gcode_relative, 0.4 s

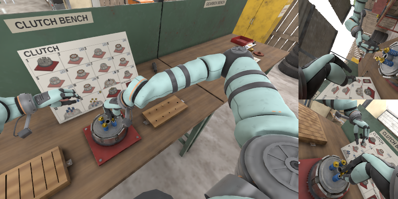R 440 -82 142, 8 6 -99, 79 61 10, 1, tips 12 30 104, 20 44 106, 5 44 105. L 538 21 195, 31 -65 -70, 11 75 -65, 5, tips 13 -27 105, 13 -52 106, 6 -37 62. Base. Head -29 41. Camera 118 -42 551, 60 -37 -71, -48 -87 5

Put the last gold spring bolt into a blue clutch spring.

T1 G91 G1 X-0.6 Y0.8 Z-2.5 A0.0 B0.0 C0.0 S0.3
T1 M100 (thumb) 0.7 0.8 0.9
T2 G91 G1 X0.0 Y0.0 Z0.0 A0.0 B0.0 C0.0 S5.0
